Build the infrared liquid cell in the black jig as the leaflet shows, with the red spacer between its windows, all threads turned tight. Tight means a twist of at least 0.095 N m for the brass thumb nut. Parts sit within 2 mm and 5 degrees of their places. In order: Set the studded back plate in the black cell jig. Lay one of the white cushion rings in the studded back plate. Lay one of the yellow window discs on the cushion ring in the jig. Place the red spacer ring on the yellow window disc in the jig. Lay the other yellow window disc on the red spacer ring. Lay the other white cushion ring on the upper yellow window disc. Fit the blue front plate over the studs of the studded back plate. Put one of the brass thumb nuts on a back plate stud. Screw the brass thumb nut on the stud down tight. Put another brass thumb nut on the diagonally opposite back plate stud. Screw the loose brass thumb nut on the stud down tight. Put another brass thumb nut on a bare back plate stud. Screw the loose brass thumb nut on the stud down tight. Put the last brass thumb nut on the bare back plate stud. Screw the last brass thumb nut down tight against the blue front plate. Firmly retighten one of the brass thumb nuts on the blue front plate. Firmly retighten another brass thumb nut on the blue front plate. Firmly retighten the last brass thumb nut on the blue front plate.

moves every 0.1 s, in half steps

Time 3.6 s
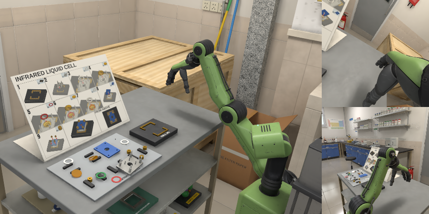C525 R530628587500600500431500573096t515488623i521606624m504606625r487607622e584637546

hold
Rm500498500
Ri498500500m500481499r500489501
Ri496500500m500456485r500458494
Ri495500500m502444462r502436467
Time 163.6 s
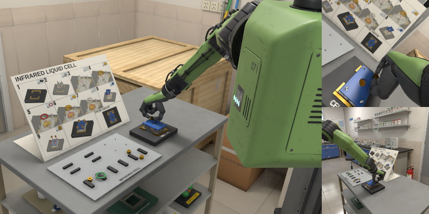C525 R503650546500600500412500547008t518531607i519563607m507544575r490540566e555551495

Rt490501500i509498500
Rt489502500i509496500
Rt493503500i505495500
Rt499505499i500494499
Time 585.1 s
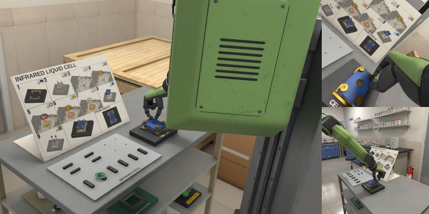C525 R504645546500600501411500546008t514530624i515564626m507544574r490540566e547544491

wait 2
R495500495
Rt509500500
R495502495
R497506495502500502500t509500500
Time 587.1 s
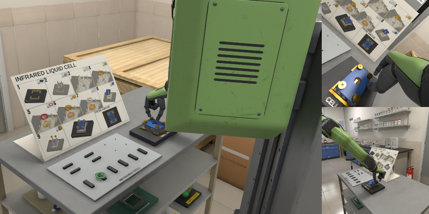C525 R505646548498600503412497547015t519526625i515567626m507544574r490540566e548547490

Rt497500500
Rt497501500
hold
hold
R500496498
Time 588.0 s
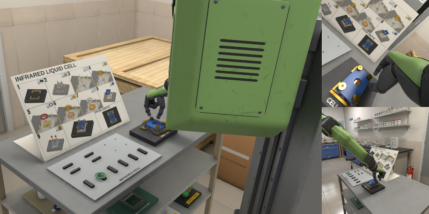C525 R504645547499600502412498547014t515526625i515567626m507544574r490540566e547545491

R488500486496498497500
R492502488
R497504495498500500500
hold
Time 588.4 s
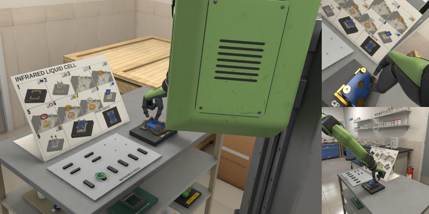C525 R503645545500600500411500546014t515526625i515567626m507544574r490540566e547544492

hold
hold
hold
Rt500506500i500494500
R500500498
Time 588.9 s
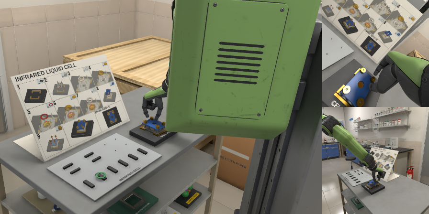C525 R503645545500600500411500546013t515527625i515566626m507544574r490540566e547544492

Ri500494500
Rt500505500i501494500
Rt500505500i501494500
Rt500505500i500498500
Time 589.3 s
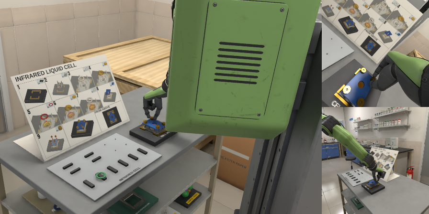C525 R503645545500600500411500546004t515533625i516560626m507544574r490540566e547544492

Rt500504498i501494498
Rt501510496i502488495m500500498r500500498
Rt502516494i503481493m500500497r500500497
Rt502517494i503481493m500500497
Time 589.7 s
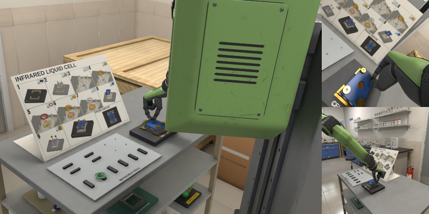C525 R503645545500600500411500546001t515535624i516558626m507544572r490540564e547544492

Rm500500497r500500497
Rm500500497r500500497
Rm500500497
Rm500500497r500500497
hold
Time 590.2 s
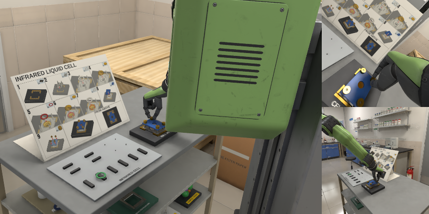C525 R503645545500600500411500546001t515535624i516558626m507544568r490540560e547544492

Rm500500497r500501497
hold
Rm500500497r500501498
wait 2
Rt502514495i502487495m500500501r500500501
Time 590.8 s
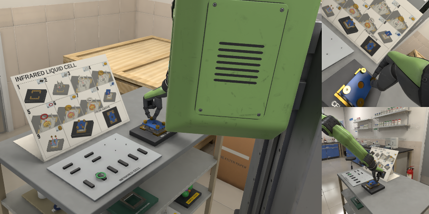C525 R503645545500600500411500546001t515535624i516558626m507544564r490542557e547544492

Rt500499499i500501499m500500503r500499502
Rt499495500i501505500m500500504r500499503
Rt496496500i504503500r500499503
Rt492500500i508500500m500500502
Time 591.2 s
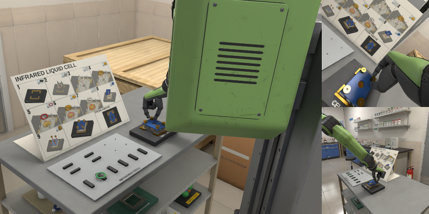C525 R503645545500600500411500546007t512532624i519562626m507544568r490540560e547544492

Rt490504500i510496500m500500502r500500502
Rt491506500i508494500
Rt498508500i502492499m500500502r500500502
Rt507512499i495487497
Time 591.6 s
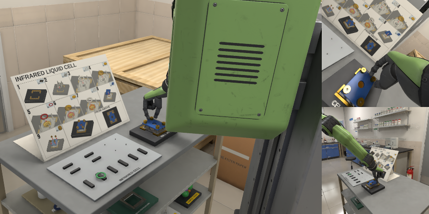C525 R503645545500600500411500546000t504539624i527555625m507544570r490540562e547544492

Rt514515497i493484494
Rt515509498i495488496m500500501
Ri496489496
Rt514510497
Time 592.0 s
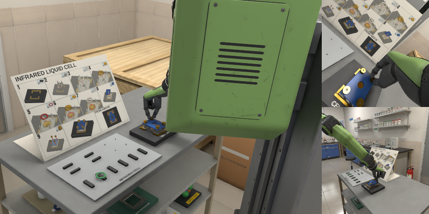C525 R503645545500600500411500546000t510543623i523551625m507544571r490540563e547544492

Rt513510496i496488494r500500501
Rt510509496
Rt510510495i497490494
Rt510511495i497489495
